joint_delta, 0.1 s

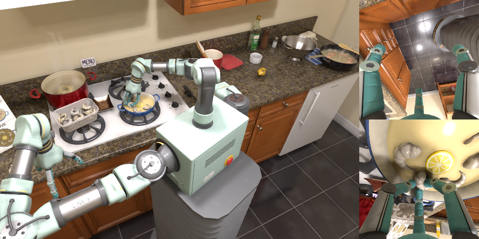R joints 85 22 -90 66 -107 79 54, 645 -71 990, 14 33 -93, -83 55 7, 15, tips 0 -15 146, 16 10 147, -10 6 146. L joints 117 87 -89 126 -130 145 -106, 298 432 1158, 0 0 -100, 0 -100 0, 142, tips 0 82 147, 71 -41 147, -71 -41 147. Torso joints 440. Base. Camera -360 464 1930, 53 -49 -69, -67 -74 2

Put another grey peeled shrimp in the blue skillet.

R498499500498499498500485t500503499i493494496m504500499 L500500500500500500501500 B500500500
